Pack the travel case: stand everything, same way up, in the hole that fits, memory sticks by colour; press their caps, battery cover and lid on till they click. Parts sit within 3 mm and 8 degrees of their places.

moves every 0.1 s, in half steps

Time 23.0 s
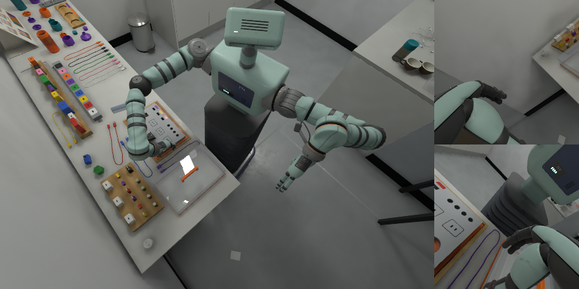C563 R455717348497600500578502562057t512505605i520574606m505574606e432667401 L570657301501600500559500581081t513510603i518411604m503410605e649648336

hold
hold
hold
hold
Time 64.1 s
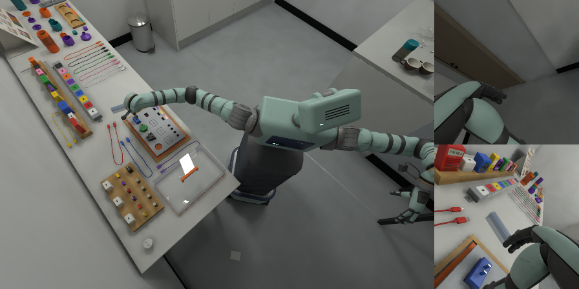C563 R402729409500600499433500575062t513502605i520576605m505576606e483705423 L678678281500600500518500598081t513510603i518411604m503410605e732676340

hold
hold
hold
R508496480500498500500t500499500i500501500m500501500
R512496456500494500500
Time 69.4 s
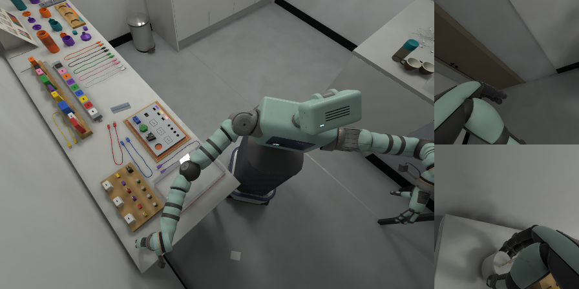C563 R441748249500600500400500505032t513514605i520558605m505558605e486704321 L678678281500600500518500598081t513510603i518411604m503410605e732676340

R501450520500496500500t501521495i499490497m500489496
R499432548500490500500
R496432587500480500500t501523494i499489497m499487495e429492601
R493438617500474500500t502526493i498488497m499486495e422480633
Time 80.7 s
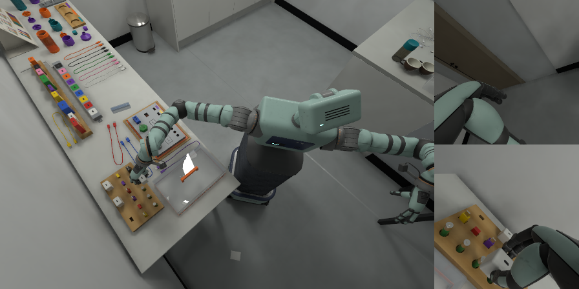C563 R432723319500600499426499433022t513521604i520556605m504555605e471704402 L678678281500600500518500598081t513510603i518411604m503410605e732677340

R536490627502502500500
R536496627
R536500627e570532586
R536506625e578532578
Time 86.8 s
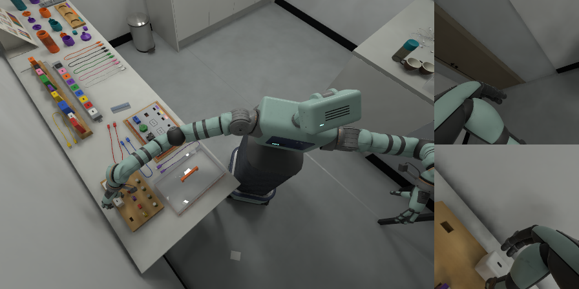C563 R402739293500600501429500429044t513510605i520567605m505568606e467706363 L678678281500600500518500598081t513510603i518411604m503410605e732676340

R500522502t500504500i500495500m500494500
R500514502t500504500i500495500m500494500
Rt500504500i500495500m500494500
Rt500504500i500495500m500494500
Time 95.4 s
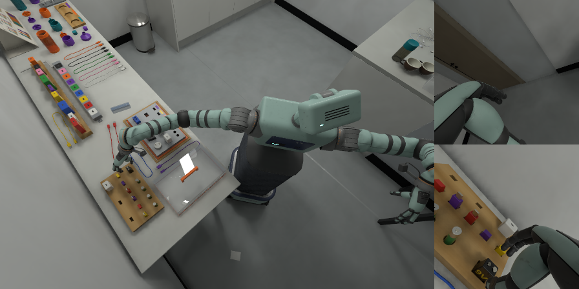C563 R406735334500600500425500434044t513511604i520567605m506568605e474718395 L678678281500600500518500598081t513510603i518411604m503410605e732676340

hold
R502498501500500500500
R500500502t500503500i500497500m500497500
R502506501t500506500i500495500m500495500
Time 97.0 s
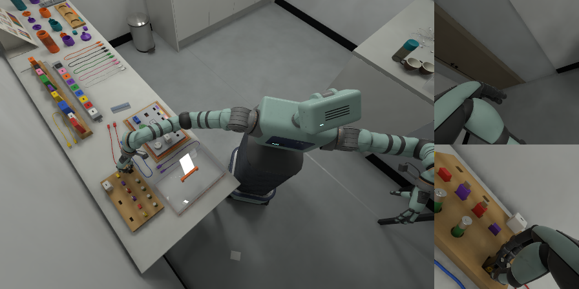C563 R406743334500600500426500433015t513524605i521551606m506551606e476722395 L678678281500600500518500598081t513510603i518411604m503410605e732676340

Rt501512496i498495497m499496497
Rt501515495i498493497m499494497
hold
R500492502t502516495i499491498m500492497
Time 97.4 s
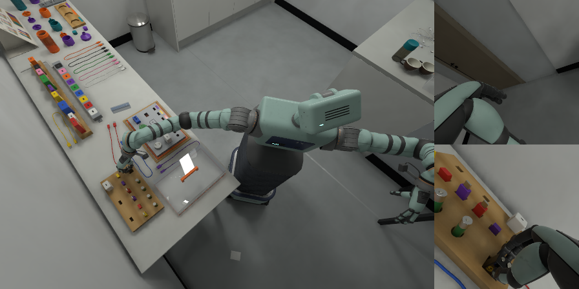C563 R406743334500600500426500433013t513526604i520551605m505551605e476722395 L678678281500600500518500598081t513510603i518411604m503410605e732676340

R501472504t503524490i498487495m500488494
R502450510t503525490i498486495m499487494e492482500
R504438536t503526489
R507438566
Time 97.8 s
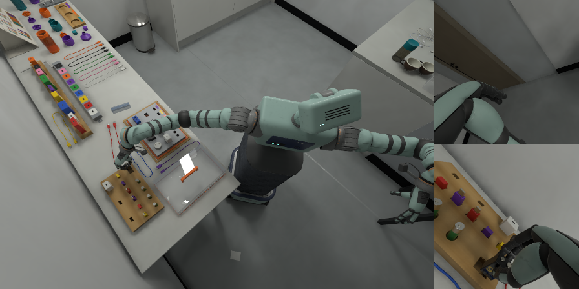C563 R407734337500600500426500433012t513526604i520550605m505550605e475718397 L678678281500600500518500598081t513510603i518411604m503410605e732676340

R510446596
R511458619
R510472631e532502564
R511480633e534506558
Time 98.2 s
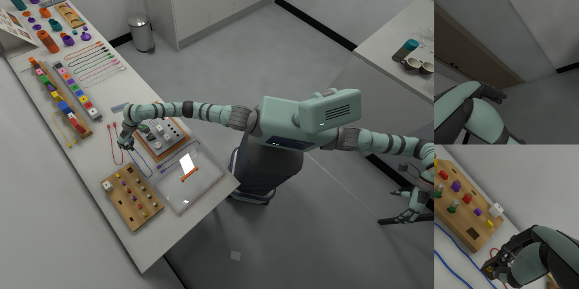C563 R409725361500600500426500433012t513526604i520550605m504550605e480717410 L678678281500600500518500598081t513510603i518411604m503410605e732676340

R511486633e536502557
R511492635500502500500e536498555
R511498635e536498549
R513502635e532498542
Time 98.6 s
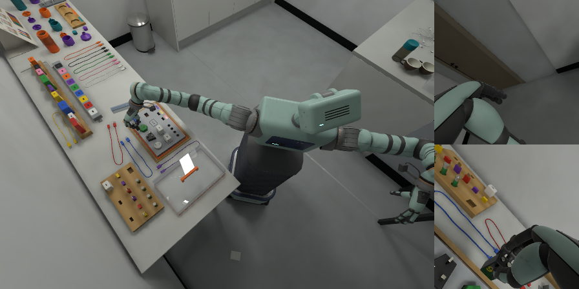C563 R411724390500600499425499433012t513526604i520550605m504550605e488717422 L678678281500600500518500598081t513510603i518411604m503410605e732676339

R513512635e531498536
R511522627e527500529
R508532597e520506516
R506540562
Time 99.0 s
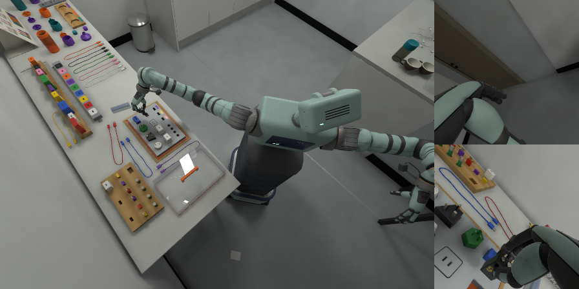C563 R414729415500600499425499433012t513526604i520550605m504550605e493717428 L678678281500600500518500598081t513510603i518411604m503410605e732676340

R505526530
R502508510502502500500
hold
hold
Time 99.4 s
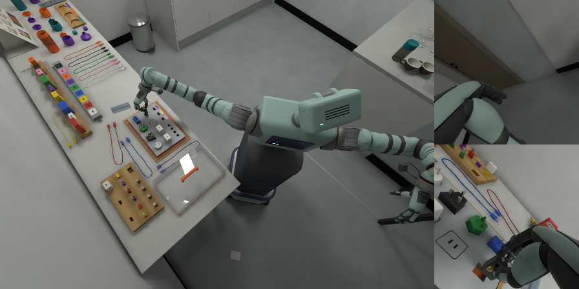C563 R414732419500600500425500434012t513526604i520550605m504550605e495719428 L678678281500600500518500598081t513510603i518411604m503410605e732676340

R500504500498500500500
R500512500496502499500
R500516500494502499500
R500516500494502499500
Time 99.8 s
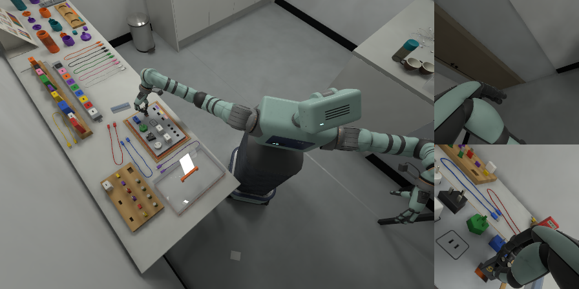C563 R414735419500600497424498435012t513526604i520550605m504550605e495720427 L678678281500600500518500598081t513510603i518411604m503410605e732676340

hold
hold
Rt502525489i497486494
hold
R500498502
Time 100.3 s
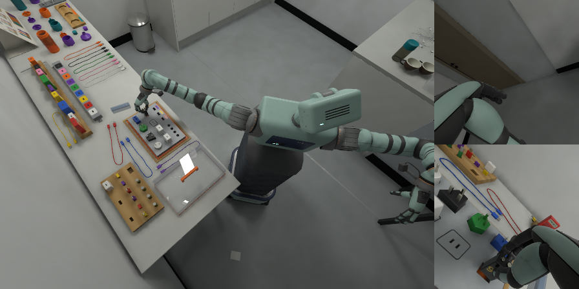C563 R414737419501600496424498435011t512526604i519550605m504550605e495721427 L678678281500600500518500598081t513510603i518411604m503410605e732676340

R500502502
R500506500
R500508500
R500508502
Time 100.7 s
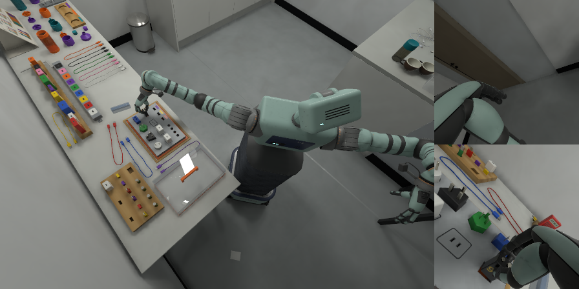C563 R414738419501600496424498435011t512526604i518550605m504550605e495722426 L678678281500600500518500598081t513510603i518411604m503410605e732676340

hold
hold
R500500502
hold
Rt503530486i499483493m500485493
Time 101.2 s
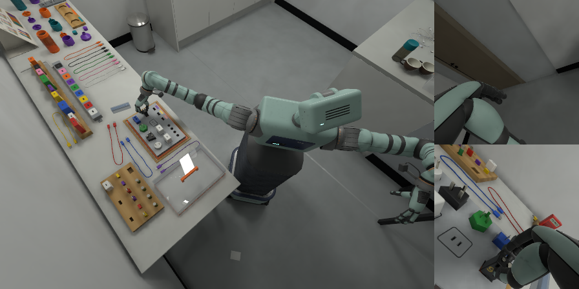C563 R414739419500600496424498435011t512526604i518550605m504550605e495722426 L678678281500600500518500598081t513510603i518411604m503410605e732676340

Rt507543472i497475487m500478487
R500502502t508546466i496473484m500476484
R496508501t508547465i494472484m500475484
R494512501
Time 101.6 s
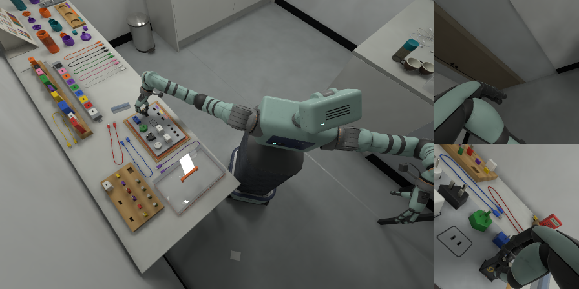C563 R413739419500600496424498435010t511527604i520549605m505550605e495722426 L678678281500600500518500598081t513510603i518411604m503410605e732676340

R496516501
R496522501
R495526503
R495530503
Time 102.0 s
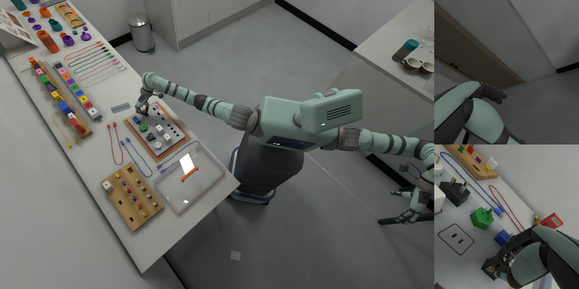C563 R413742419500600496424497435010t511527604i520549605m505550605e495723425 L679679281500600500518500598081t513510603i518411604m503410605e732676340

R494530501
R494530501
R493530504
R491530504t510547464i494473485e497514486
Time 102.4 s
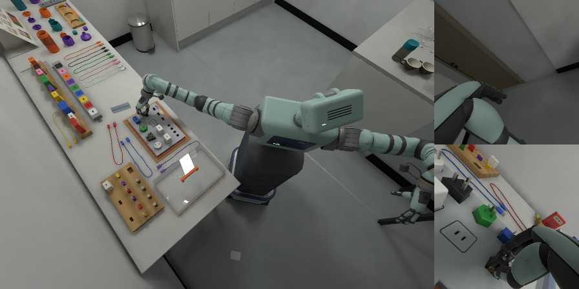C563 R413744419500600496424497435010t511526604i520549605m505550604e495724425 L679679281500600500518500598081t513510603i518411604m503410605e732676339

R491532504
hold
hold
hold
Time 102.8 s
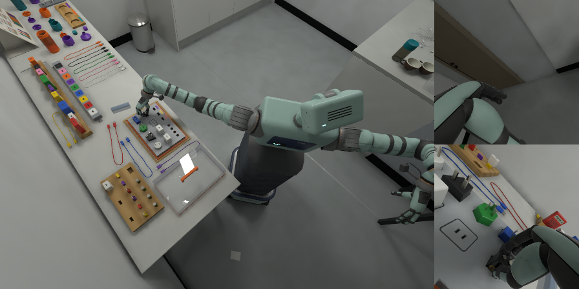C563 R413745419500600496424497435010t512526604i521548605m505549604e494725423 L679679281500600500518500598081t513510603i518411604m503410605e732676339

R500514502t506542475i495480490m498481489
R506506501t502516495i498493497m499493497
R507506503t500499500i499500500m499500500
R507504504t501499500i500501500m500501500
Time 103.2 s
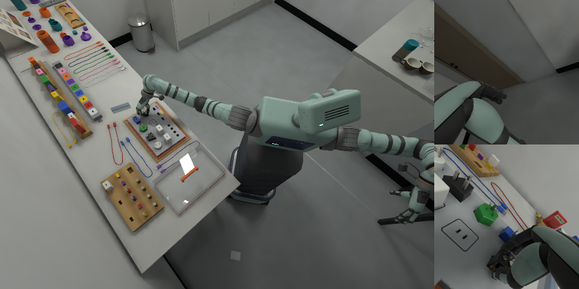C563 R414745419500600496424498435014t511524604i520550605m505551605e496726424 L678678281500600500518500598081t513510603i518411604m503410605e732676339

Rt501498500i500501500m500501500
R505498503t501498499i500501499m500501499
R503496503t501494500i500504500m500504500
R502488501t501490500i500511500m500511500
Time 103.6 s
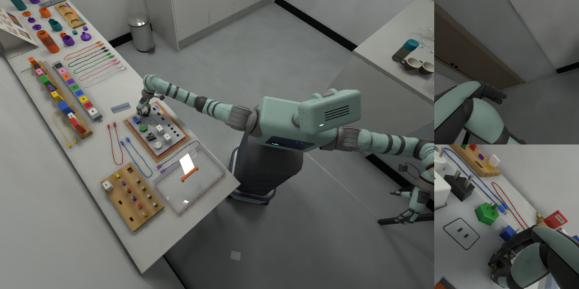C563 R414745419501600496424498435021t512521604i521554605m505555605e496726425 L678678281500600500518500598081t513510603i518411604m503410605e732677339

R503462497t500490501i500516500m500517500
R507436484i499511499m500511500
R514432445500502500500t500497500i499504500m500503500e500488508
R524442408500504500500e504504499
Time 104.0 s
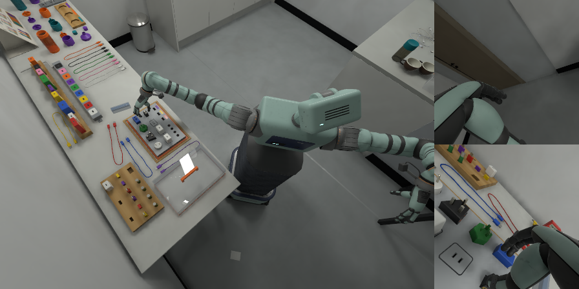C563 R416733411500600496423498436041t512513604i520566605m505567605e496723427 L678678281500600500518500598081t513510603i518411604m503410605e732676339

R529458386500504500500e503510493
R531472380500504500500e498508490
R531480378e491506488
R532484375500502500500e483504481
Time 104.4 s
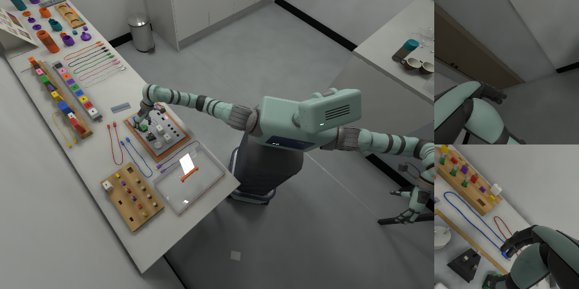C563 R423727384500600498421498438040t513513604i520566605m505566605e495724425 L678678281500600500518500598081t513510603i518411604m503410605e732676340

R532486375500504500500e476498477
R530488376498504500500e469492472
R530492376498504499500e463490466
R532492375498504499500e457484459
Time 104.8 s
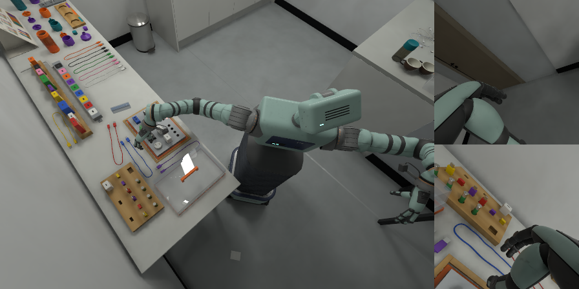C563 R429726356500600498419499441040t513513604i520566605m505566605e489723419 L678678281500600500518500598081t513510603i518411604m503410605e732676339

R532494375500504500500e454480451
R531496378500504500500e449474442
R530498376498504500500e450472436
R532500375498504500500e452468427
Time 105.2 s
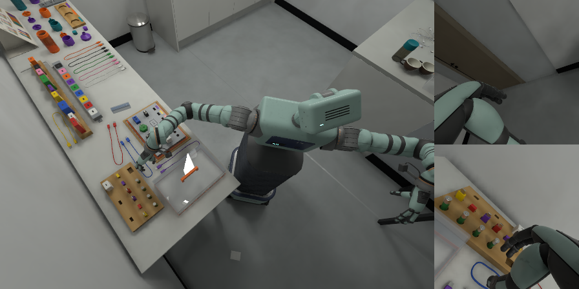C563 R436726329500600499417499444040t513513604i520566605m505566605e478717407 L678678281500600500518500598081t513510603i518411604m503410605e732676340

R532504375500504500500e454464418
R531506378500504500500e459462411
R529512380498504500500e466464407
R528518384498504500500e476472405
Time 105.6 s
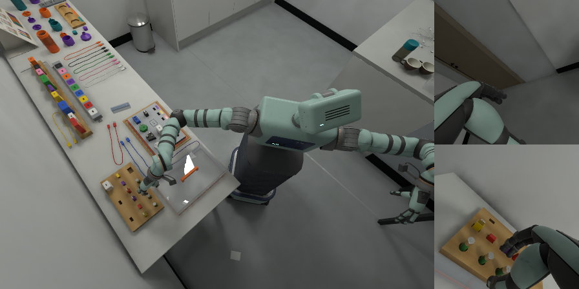C563 R442729302500600501416500446040t513513604i520566605m505566605e469708388 L678678281500600500518500598081t513510603i518411604m503410605e732676340

R522524411
R515528441498502500500
R508518471
hold
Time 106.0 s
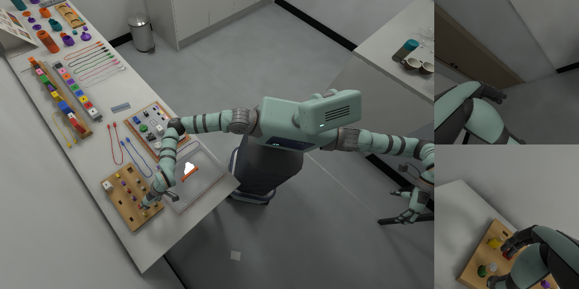C563 R445734291499600501415500448040t513513604i520566605m505566605e467707376 L678678281500600500518500598081t513510603i518411604m503410605e732676340

R500498502
hold
Rt500503500i500497500m500498500
R498506500t500505500i500495500m500496500
